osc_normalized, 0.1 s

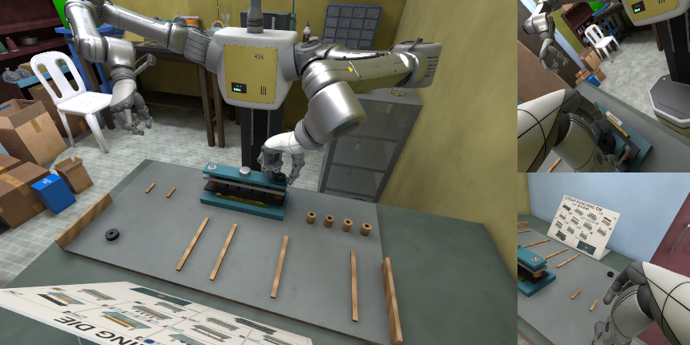R 552 -192 152, 0 34 -94, 98 17 6, 16, tips 16 28 122, 17 74 124, 7 47 80, -11 44 71. L 609 230 126, 0 1 -100, 33 94 1, 37, tips 14 -24 134, 26 -77 135, 7 -77 136, -11 -44 71. Base. Camera 1085 298 517, -75 -20 -63, -27 96 2

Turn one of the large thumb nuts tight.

[0.000, 0.000, 0.000, 0.000, 0.000, 0.000, 0.68, 0.000, 0.000, 0.000, 0.000, 0.000, 0.000, 0.000, 0.000, 0.000, 0.000, 0.000, 0.000, -0.002, -0.002, 0.001, -0.002, -0.001, 0.237, 0.29, 0.000, 0.000, 0.000, 0.000, 0.000, 0.000, 0.000, 0.000, 0.000, 0.000, 0.000, 0.000, 0.000, 0.000, 0.000]
